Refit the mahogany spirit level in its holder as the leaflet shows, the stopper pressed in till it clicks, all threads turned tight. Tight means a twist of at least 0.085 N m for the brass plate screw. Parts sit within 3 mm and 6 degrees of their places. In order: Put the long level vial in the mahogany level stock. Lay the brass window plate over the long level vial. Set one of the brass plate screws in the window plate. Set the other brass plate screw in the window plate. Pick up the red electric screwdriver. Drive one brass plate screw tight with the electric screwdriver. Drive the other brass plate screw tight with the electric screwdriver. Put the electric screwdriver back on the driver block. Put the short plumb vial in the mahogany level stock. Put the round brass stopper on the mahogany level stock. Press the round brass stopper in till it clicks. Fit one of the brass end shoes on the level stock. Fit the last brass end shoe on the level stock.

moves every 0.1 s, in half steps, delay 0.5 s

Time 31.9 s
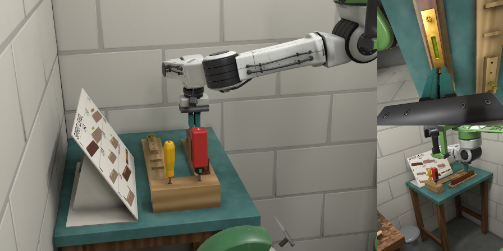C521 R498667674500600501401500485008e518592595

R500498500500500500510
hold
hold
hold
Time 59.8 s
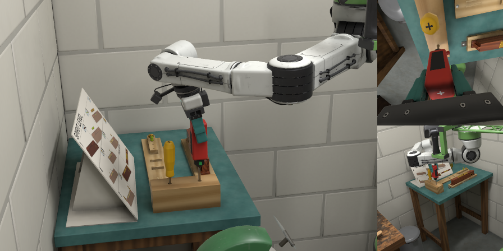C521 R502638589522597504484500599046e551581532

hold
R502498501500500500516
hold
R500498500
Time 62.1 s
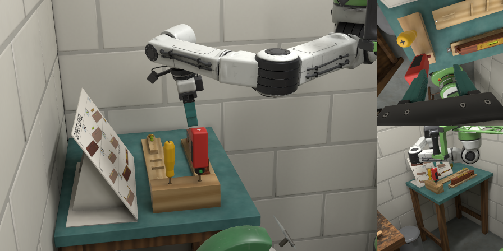C521 R496631605511599508495493600051e543579539

R457536597508518524500
R456536596505518526500e466518564
R457536599505518526500e470518566
R457534599504518527500e474520567
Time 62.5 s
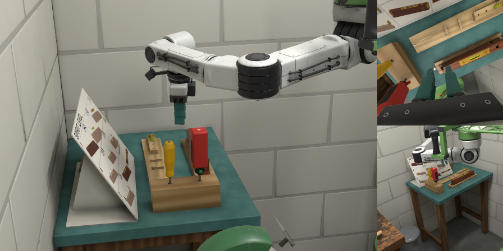C521 R487638626497599514510486599024e534583549

R457534597502516527500e476522572
R457536597502516527500e477518575
R456536596502516527500
R458536595500516526500
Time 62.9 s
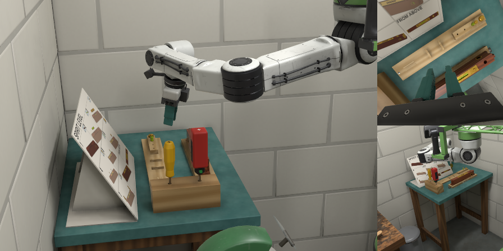C521 R477646647482596520526485595024e527589563

R459536593500516526500
R462536586500514526500
R471534562501510520500
R483528536499506513500
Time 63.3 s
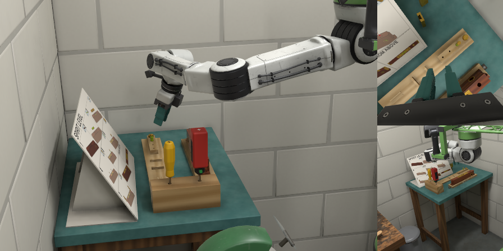C521 R468654669467591525540489591024e521593579

R492516514
R498506506
hold
hold
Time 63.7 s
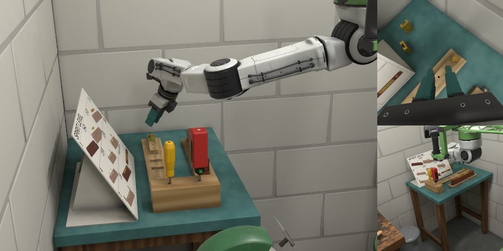C521 R460662689455584530552497586024e519598596

R500518500
R498538499
R500540500e506518507
R500528500e505512504
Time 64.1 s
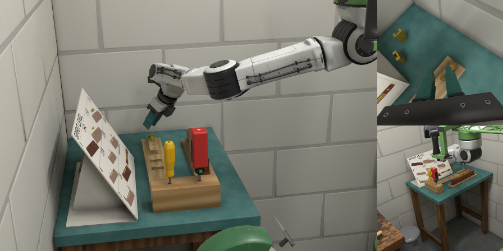C521 R458666694451581531554500584024e519600601

R500514500e502504501
hold
hold
R500498500500500500484
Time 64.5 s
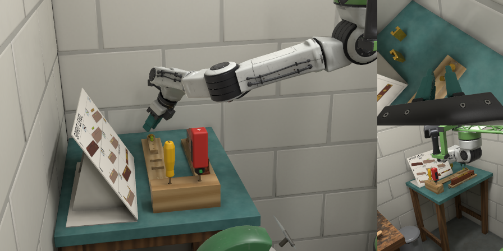C521 R457670694451581531554500584024e520602602

hold
hold
hold
hold
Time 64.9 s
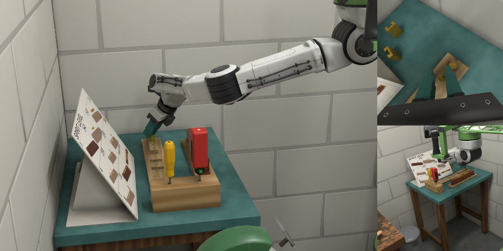C521 R457674694451581531554500584024e520604603

hold
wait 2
R500488500
R502474501
R503464499
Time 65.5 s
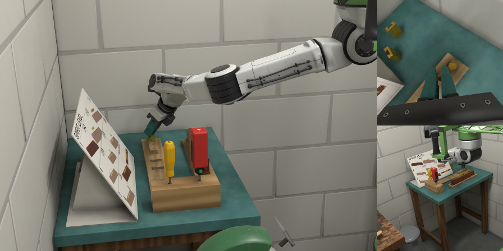C521 R457674694451581531554500584011e520604603

R511462500
R541462495
R573464490
R594468485
R601472484e502484458
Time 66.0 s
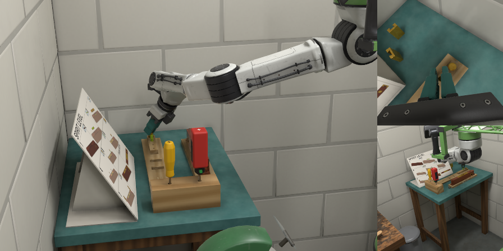C521 R457671694451581531554500584011e520602602

R604476483e501484464
R598482485
R577492490
R550502492
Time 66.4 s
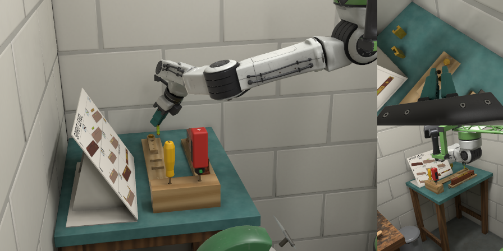C521 R466663692451581532554500584011e519599596

R525506497
R509502499
hold
hold
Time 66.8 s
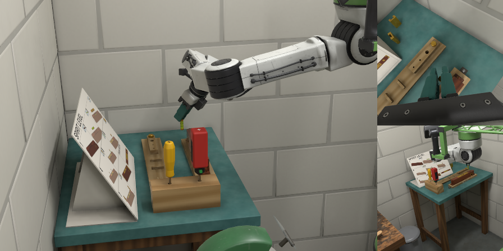C521 R487658689451581532554500584011e519596589

hold
R500504500
R499508502
R501510503
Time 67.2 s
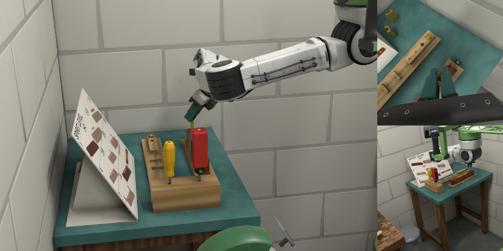C521 R494658688451581531554500584011e520597587

R502510501
R500510500
R498510499
R500510500
R500510500
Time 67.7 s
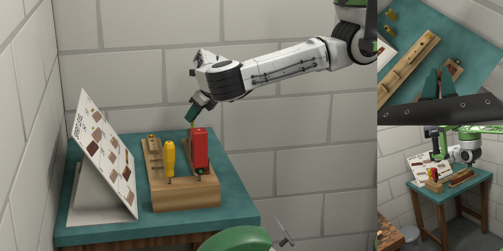C521 R494659688451581531554500584011e520597588

R500510500
R500508500
R502508501
R502510501
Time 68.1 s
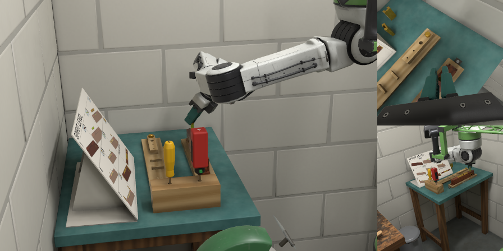C521 R494662688451581531554500584011e520598588

R500510500
R500510500
R500510500
R502510501
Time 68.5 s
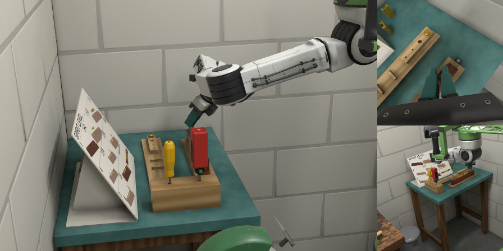C521 R494664688451581531554500584011e520600588

R500510500
R500508500
R500504500
hold
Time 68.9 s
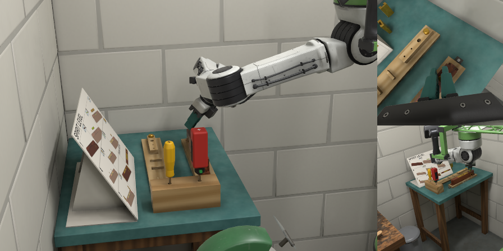C521 R494666688451581531554500584011e521601588

hold
R500500500500500500511
hold
hold
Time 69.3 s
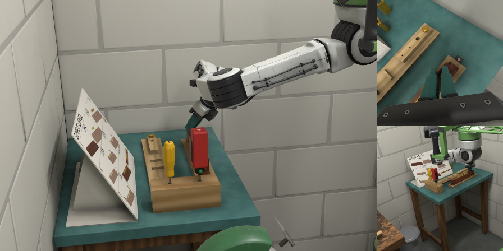C521 R494668688451581531554500584011e521602588

hold
hold
hold
hold
hold
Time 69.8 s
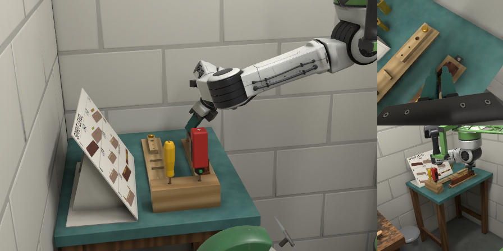C521 R494669688451581531554500584016e521602588

R500486500
R496474500
R472474511
R444486523500502500510
R424498530
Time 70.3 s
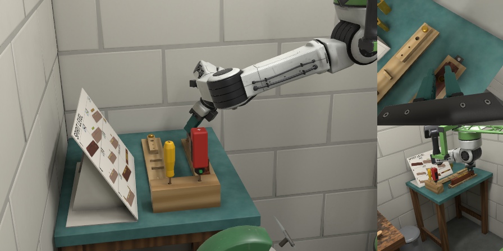C521 R494669688451581531554500584022e521602588

R414502533
R411506534502502501500
R413508535
R416512533
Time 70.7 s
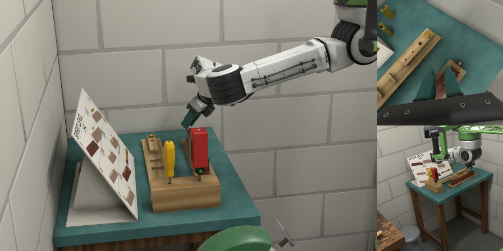C521 R490664690451581532554500584022e520600589

R425516531
R444518521
R465518512
R484510507501502503500
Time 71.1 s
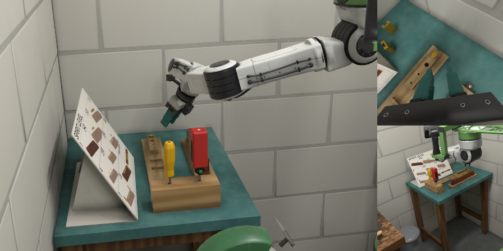C521 R471665697452581532555500583032e519599598

R497504503
R500500500500500500500
hold
R502500501
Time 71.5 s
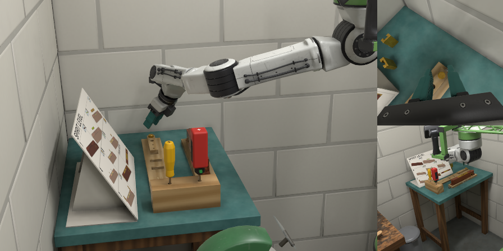C521 R457669702452581532555500583032e519601610

hold
hold
hold
hold
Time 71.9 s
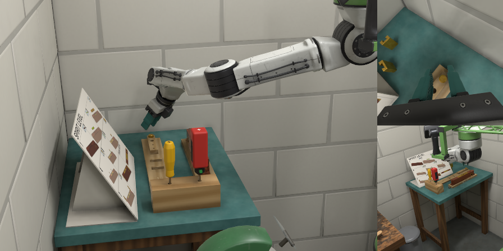C521 R456670703452581533556500583032e520602611

hold
R500520500
R500538500
R502540501
R501528498
hold
R500504500
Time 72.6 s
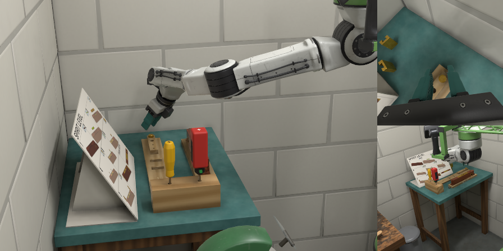C521 R456670703451581533556500583032e520602611

Re499492502
R500498500500502500480
hold
R500500500500500500500
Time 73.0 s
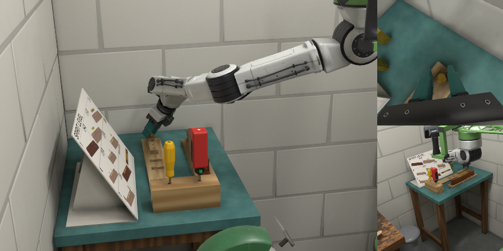C521 R456678703452581533556500583032e521606613

hold
hold
hold
hold
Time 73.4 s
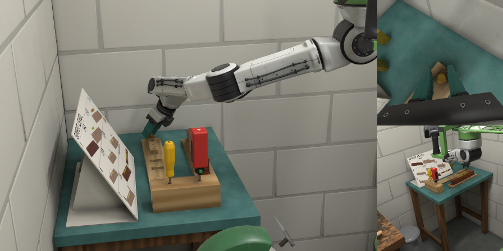C521 R456678703452581533556500583032e521605613

R502500501500500500493
hold
hold
R500500500
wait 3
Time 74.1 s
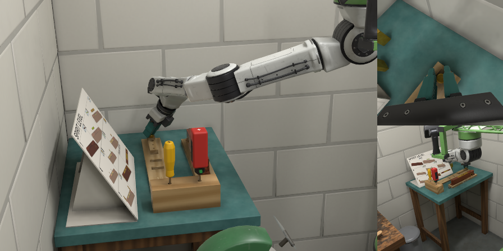C521 R456678703452581533556500583019e521606613

R500488500
R503474499
R516464493
R536462484
R562466475
R583470468
R594476464
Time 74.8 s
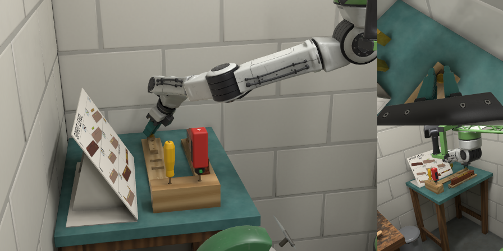C521 R456676703452581533556500583019e521605613

R595478462
R594480464
R589484466e504490458
R569496473
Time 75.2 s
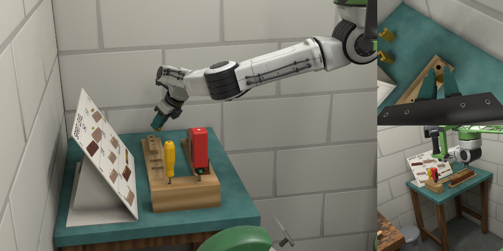C521 R466669699451581534556500583019e520602605

R543504483
R523506492
hold
hold
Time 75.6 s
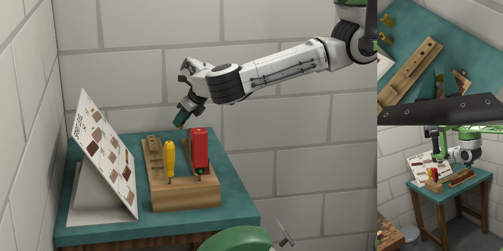C521 R486664691451581534556499583019e520600591

hold
R500506500
R500512500
R500512500
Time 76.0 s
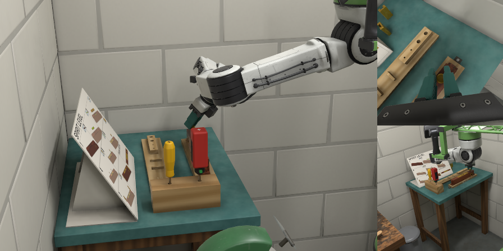C521 R494665688452581533556500583019e521600587

R502508501
R502508501
R500508500
hold
hold
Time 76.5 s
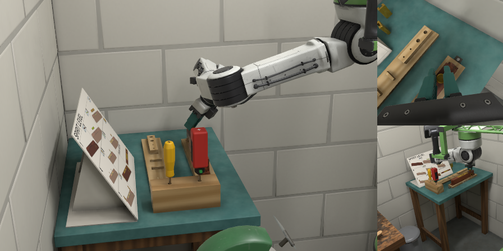C521 R494666688452581533556500583019e521601587

R500500500500500500510
R500500500500500500506
hold
hold
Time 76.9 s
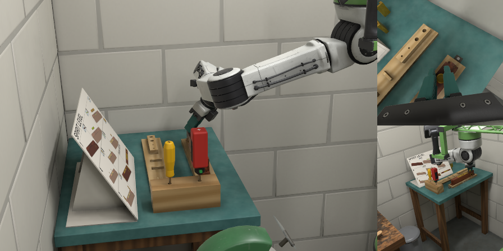C521 R494668688452581533556499583019e521602587

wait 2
R500498500
R500488500
R500480500499500502482
R500484500
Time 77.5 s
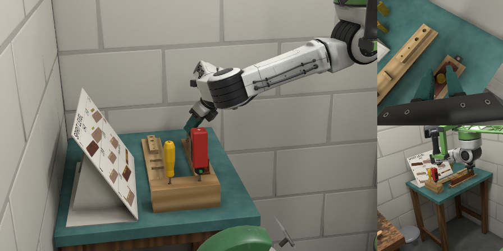C521 R494668688452581533556499583026e521602587

R500494500500500500500
hold
hold
hold
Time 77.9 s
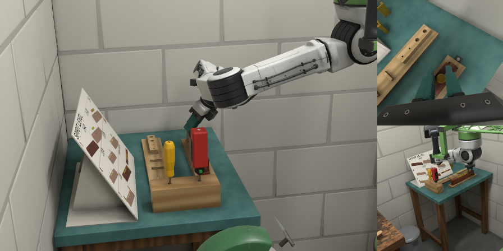C521 R494667688451581533556500583020e521601587

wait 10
R500504500
R500508500
R502510501
R500510500
R500514500
R500516500
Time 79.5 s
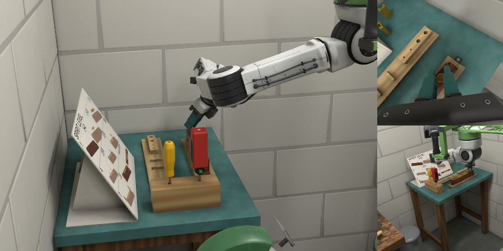C521 R494666688451581533556500583018e521600587

R500518500
hold
hold
hold
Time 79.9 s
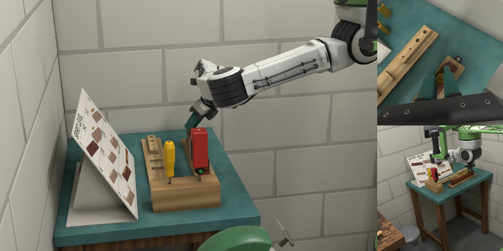C521 R494667688451581533556500583018e521601587

R500516500
R500518500
R500518500
hold
